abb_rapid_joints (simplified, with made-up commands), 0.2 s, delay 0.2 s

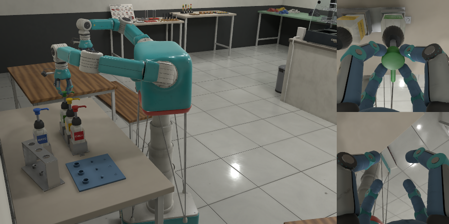R joints 84 94 -69 108 -72 95 13, 398 -423 298, -1 0 -100, -93 -36 1, 49, tips 0 -31 123, 31 0 123, 0 31 123, -31 0 123. L joints 102 16 -80 60 -78 88 35, 506 -23 233, 0 0 -100, 88 -47 0, 28, tips 0 21 123, 21 0 123, 0 -20 123, -21 0 123. Torso joints 442. Base. Camera 302 1678 825, -18 -90 -39, -98 19 2
T_ROB_R: MoveAbsJ [83.8,93.8,-68.8,108.2,-72.5,94.6,13.2], v10, fine, tool0;
T_ROB_R: g_MoveTo 49.2;
T_ROB_R: Set_thumb [0.0,-31.3,123.0];
T_ROB_R: Set_index [31.4,0.0,123.2];
T_ROB_R: Set_middle [0.0,31.3,122.9];
T_ROB_R: Set_ring [-31.1,0.0,122.8];
T_ROB_L: MoveAbsJ [102.0,16.0,-80.4,59.7,-77.9,88.0,35.3], v10, fine, tool0;
T_ROB_L: g_MoveTo 28.4;
T_ROB_L: Set_thumb [0.0,21.4,122.6];
T_ROB_L: Set_index [20.6,0.0,123.0];
T_ROB_L: Set_middle [0.0,-20.4,123.3];
T_ROB_L: Set_ring [-20.8,0.0,122.7];
Set_torso [441.6];
Set_base [0.0,0.0,0.0];

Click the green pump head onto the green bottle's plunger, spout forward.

T_ROB_R: g_MoveTo 48.8;
T_ROB_R: Set_thumb [0.0,-30.9,122.9];
T_ROB_R: Set_index [31.0,0.0,123.2];
T_ROB_R: Set_middle [0.0,30.5,122.7];
T_ROB_R: Set_ring [-30.6,0.0,122.7];
T_ROB_L: MoveAbsJ [102.5,16.1,-80.2,59.5,-77.5,88.6,35.2], v40, fine, tool0;
T_ROB_L: g_MoveTo 41.3;
T_ROB_L: Set_thumb [0.0,26.7,122.6];
T_ROB_L: Set_index [27.6,0.0,122.7];
T_ROB_L: Set_middle [0.0,-27.4,123.0];
T_ROB_L: Set_ring [-26.8,0.0,122.4];
